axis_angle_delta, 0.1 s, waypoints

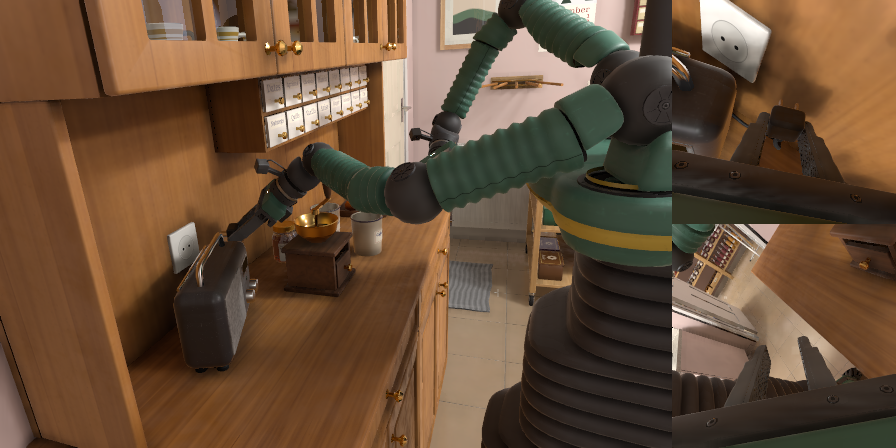R 414 -107 1031, -9 85 -52, 79 -26 -56, 34. L 797 130 992, 75 22 -63, 42 -89 19, 35. Base. Camera 143 913 1353, 43 -84 -33, -90 -44 -6

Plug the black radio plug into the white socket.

right position: 0.0 0.0 0.0; rotation: 0.75 0.32 0.59 0.3
left position: 0.1 0.0 -2.1; rotation: -0.42 0.87 0.24 4.0; gripper: 2.6
base: 0.0 0.0 0.0
